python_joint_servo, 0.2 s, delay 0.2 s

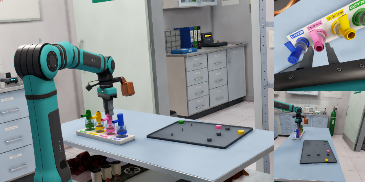R joints -22 -8 111 0 77 39, 535 191 128, 0 -1 -100, 29 96 -1, 32. Camera -708 -1081 530, 74 65 -17, 64 -76 -8
arm.servo_j([-0.386, -0.134, 1.937, -0.006, 1.338, 0.683])
arm.gripper.move(0.032)

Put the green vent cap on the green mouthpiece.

arm.servo_j([-0.340, -0.100, 1.859, -0.006, 1.382, 0.646])
arm.gripper.move(0.037)
